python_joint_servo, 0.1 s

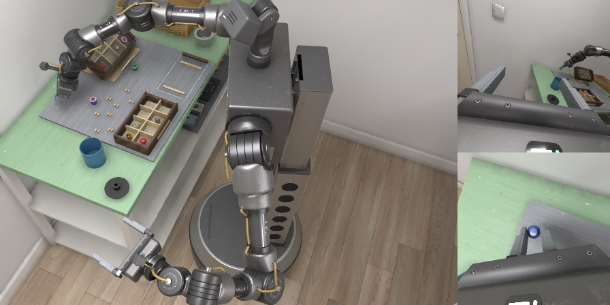R joints 89 12 -108 51 -49 -4 -60, 776 -163 92, 48 10 -87, 21 -98 0, 25. L joints -17 42 59 123 -64 17 -111, 419 473 285, 85 -52 -7, -52 -85 7, 110. Torso joints 752. Base. Camera 145 936 1401, -2 -56 -83, -100 -3 4
right.servo_j([1.546, 0.209, -1.890, 0.889, -0.860, -0.073, -1.045])
right.gripper.move(0.025)
left.servo_j([-0.294, 0.726, 1.034, 2.145, -1.110, 0.303, -1.939])
left.gripper.move(0.110)
torso.move(0.752)
base.move(0.000, 0.000, 0.000)

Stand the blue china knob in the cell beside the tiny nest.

right.servo_j([1.586, 0.365, -1.868, 1.235, -0.861, -0.147, -1.062])
right.gripper.move(0.022)
left.servo_j([-0.294, 0.726, 1.034, 2.145, -1.110, 0.302, -1.938])
